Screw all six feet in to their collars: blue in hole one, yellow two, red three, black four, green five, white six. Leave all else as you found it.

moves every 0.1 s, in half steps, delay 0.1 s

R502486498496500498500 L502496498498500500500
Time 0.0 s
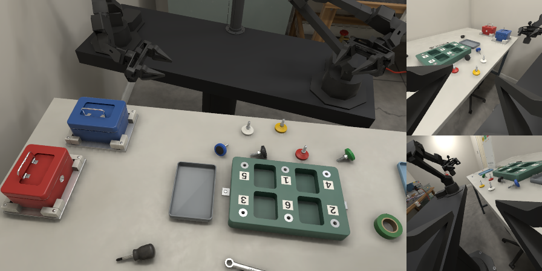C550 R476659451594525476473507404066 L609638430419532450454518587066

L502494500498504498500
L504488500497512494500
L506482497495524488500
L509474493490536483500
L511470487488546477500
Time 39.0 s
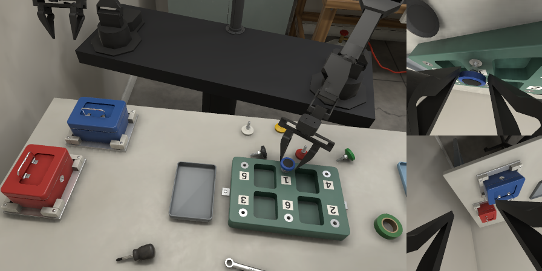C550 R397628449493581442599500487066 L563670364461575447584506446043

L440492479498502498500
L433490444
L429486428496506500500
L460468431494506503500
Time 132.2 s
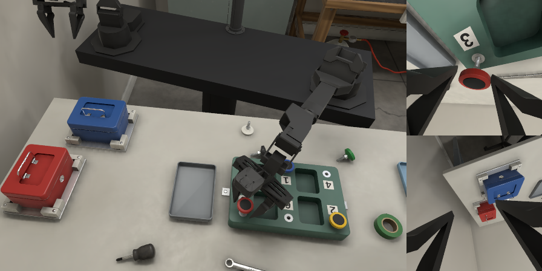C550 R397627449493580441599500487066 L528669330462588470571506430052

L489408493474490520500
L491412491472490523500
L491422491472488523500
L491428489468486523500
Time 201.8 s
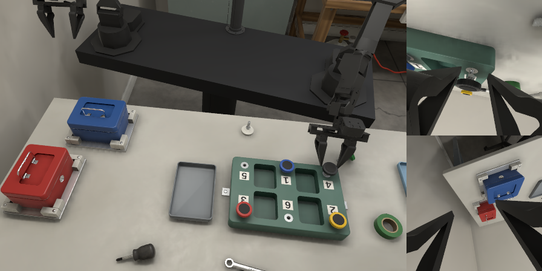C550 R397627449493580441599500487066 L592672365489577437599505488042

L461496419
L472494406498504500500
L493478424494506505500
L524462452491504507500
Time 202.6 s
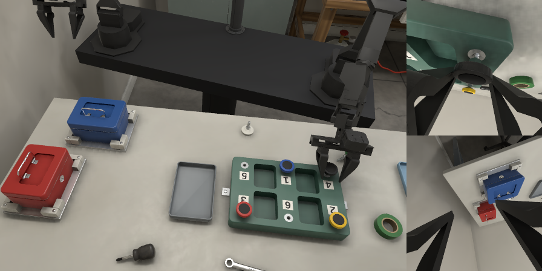C550 R397627449493580441599500487066 L592672355487577437599505486045

L508480564494496499500
L479486538496496498500
L459492496500498498500
L452494456
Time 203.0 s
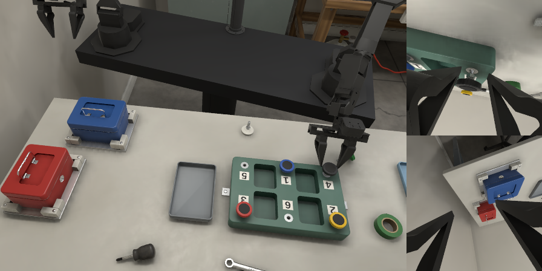C550 R397627449493580441599500487066 L592672364489577437599505488042

L463496421500502500500
L472492408
L491476424494504505500
L522460452490502505500
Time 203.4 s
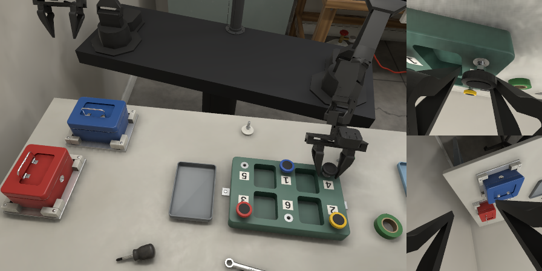C550 R397627449493580441599500487066 L589672355490578438599503488043

L538462497
L543470534
L536476567
L533480575
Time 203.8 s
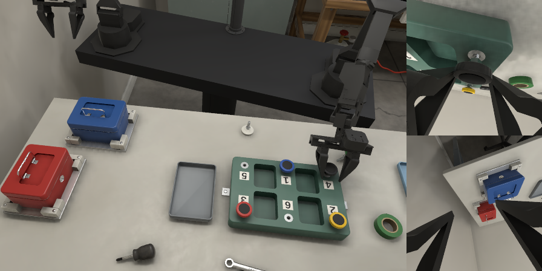C550 R397627449493580441599500487066 L592672355488577437599505486045

L505488562496498498500
L477494536
L457498496500498498500
L450498456500502500500
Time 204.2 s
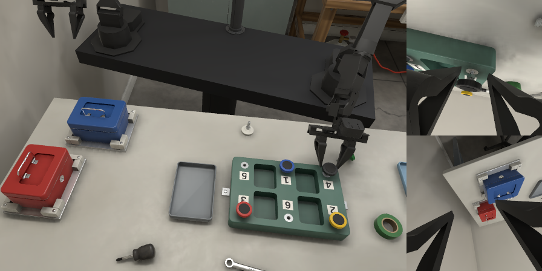C550 R397627449493580441599500487066 L592672364489577437599505488042

L463498423
L472490408
L498486496496500502500
hold
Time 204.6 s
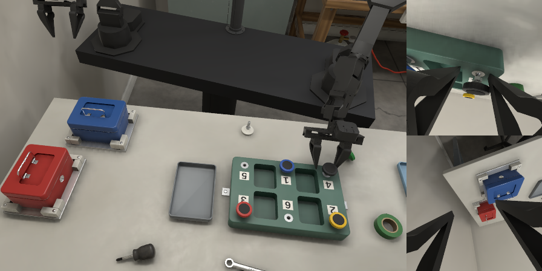C550 R397627449493580441599500487066 L590673363491578439599504490045

L496486496494502503500
hold
hold
hold
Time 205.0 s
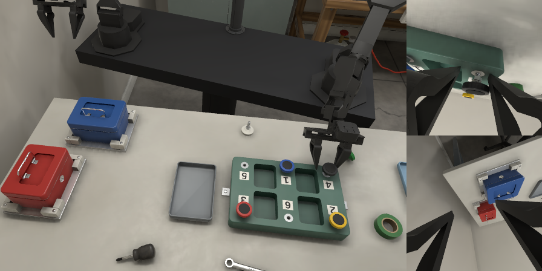C550 R397627449493580441599500487066 L590673362491578438600504491044

L494486497
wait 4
L490470483492514505508
L485458469488524505500
L487460461488532505500
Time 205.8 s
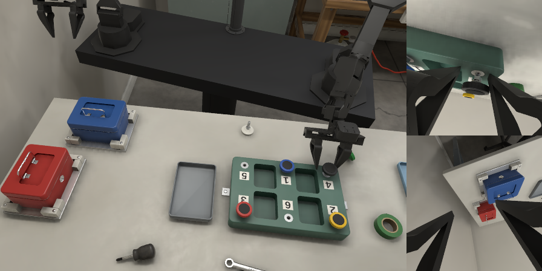C550 R397627449493580441599500487066 L590673362491578438599504490044

L488466459491530507500
L493470461491526507500
L495472464491520507500
hold
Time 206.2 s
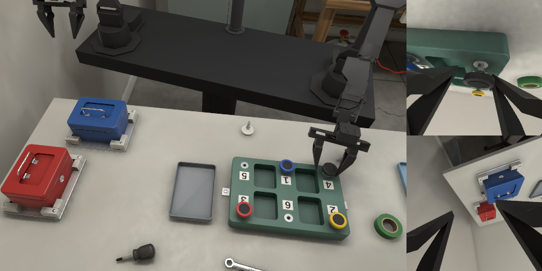C550 R397627449493580441599500487066 L589671358478577440595502469052

hold
hold
hold
L475482472498500502490
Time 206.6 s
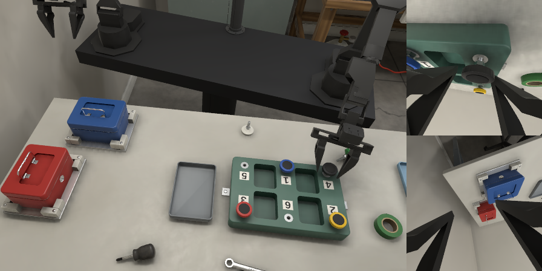C550 R397627449493580441599500487066 L589670357475576440594504467052

L462478455
L481464447496500502500
L514452455492500503500
L541458488
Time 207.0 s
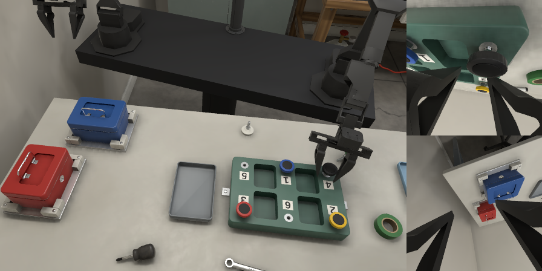C550 R397627449493580441599500487066 L586669352475576440594505467042

L554472525
L547476556
L534478571
L516484565
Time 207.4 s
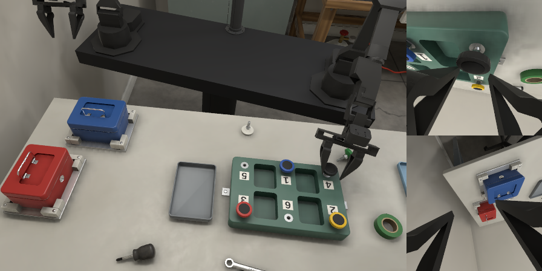C550 R397627449493580441599500487066 L590668356474576440594506467045

L488490543494498499500
L464492503498498498500
L449492468
L446492436498504498500
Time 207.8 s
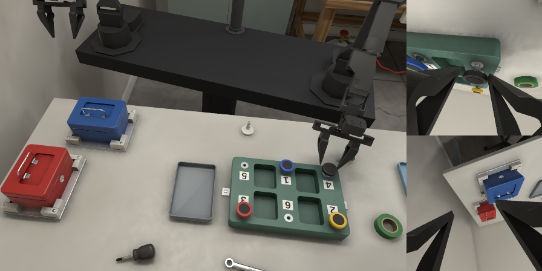C550 R397627449493580441599500487066 L591669363476576440595506470044

L447488422
L474476432494506503500
L508464451492506505500
L537464487490502505500
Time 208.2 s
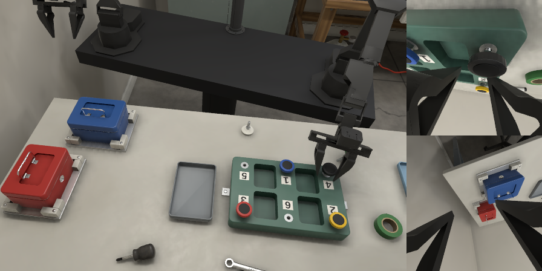C550 R397627449493580441599500487066 L586669353476576440594504467042

L552472520
L549476552
L538474567
L518478563
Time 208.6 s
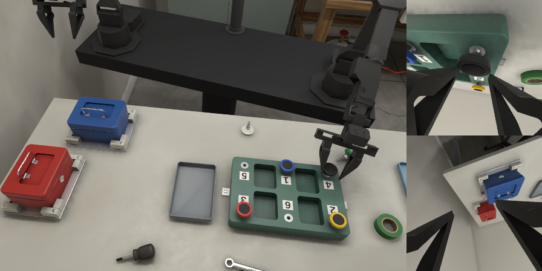C550 R397627449493580441599500487066 L590669357474576440594506466045

L488482541494496499500
L466488501496498498500
L451492464498502496500
L450492434
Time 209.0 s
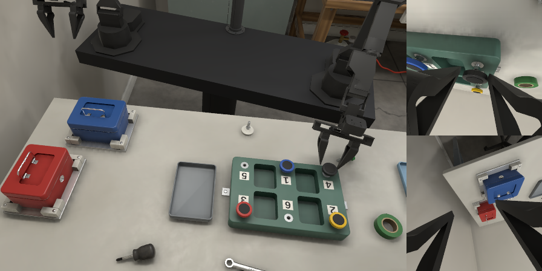C550 R397627449493580441599500487066 L591669363476576439595506470044

L451490420498506500500
L478478432496506502500
L514468451492504505500
L543466486
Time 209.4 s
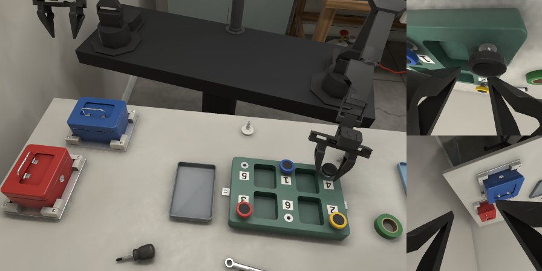C550 R397627449493580441599500487066 L586669353476576440594504467042

L552472524
L545476554492496505500
L534476571
L516480563
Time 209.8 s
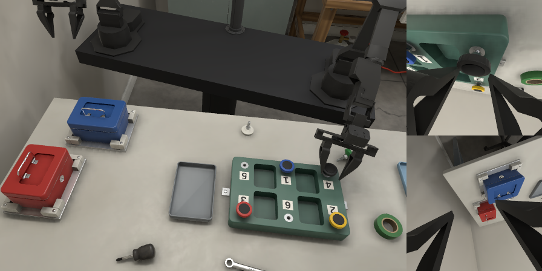C550 R397627449493580441599500487066 L591669357474576440594506467045

L488484541494498499500
L464490501496498498500
L449492464498502498500
L448490434
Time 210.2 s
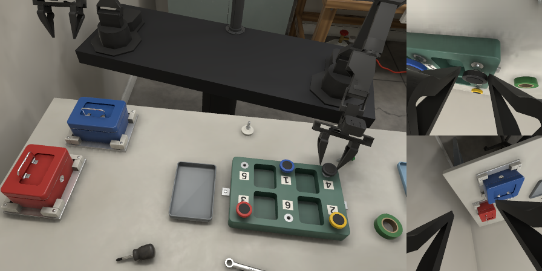C550 R397627449493580441599500487066 L591670363477576439595506470044

L449488420
L474480432
L508470449494504505500
L539468487492502505500
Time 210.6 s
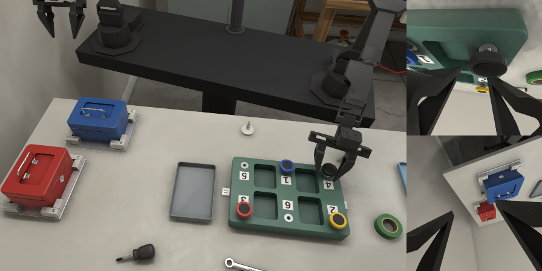C550 R397627449493580441599500487066 L587670354477576440595504468042

L552470522492498505500
L549472554
L538470569
L519474561
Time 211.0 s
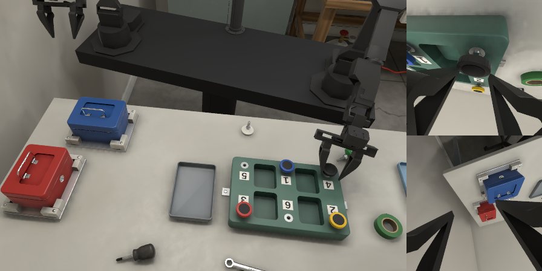C550 R397627449493580441599500487066 L590669357474576441594506466045

L491476537
L466484499494498501500
L451488468496502498500
L456490460498504498500
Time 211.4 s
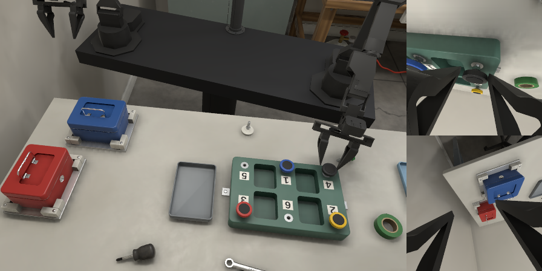C550 R397627449493580441599500487066 L591670362476576440595506470043

hold
L465488485
hold
hold
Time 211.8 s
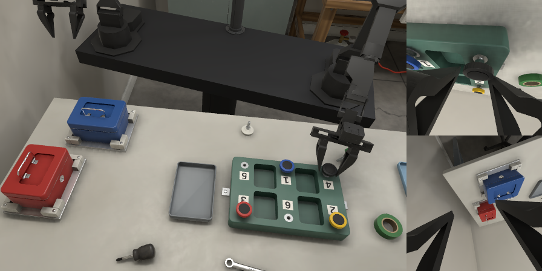C550 R397627449493580441599500487066 L589670358478577440595504470044

hold
hold
L462490475
L460490453
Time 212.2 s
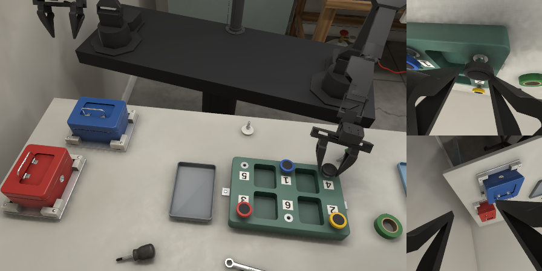C550 R397627449493580441599500487066 L589670358478577440595504469044

L481484443494504505500
L514476453
L545472486492500505500
L556472521492498505500
